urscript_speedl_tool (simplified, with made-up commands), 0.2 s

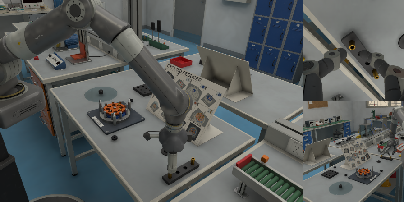R 84 637 661, 0 100 6, 3 -6 100, 25, tips 0 -25 175, 30 125 157, 0 23 178, -30 124 157. Base. Camera 722, 1 48 87, 100 -2 0

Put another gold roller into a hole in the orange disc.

speedl(in_tool([0.005, -0.001, 0.040, 0.00, 0.00, 0.00]), a=5)
rq_move(214)
set_thumb([0.000, 0.000, 0.000])
set_index([0.000, 0.000, 0.000])
set_middle([0.000, 0.000, 0.000])
set_ring([0.000, 0.000, 0.000])
set_base([0.000, 0.000, 0.00])
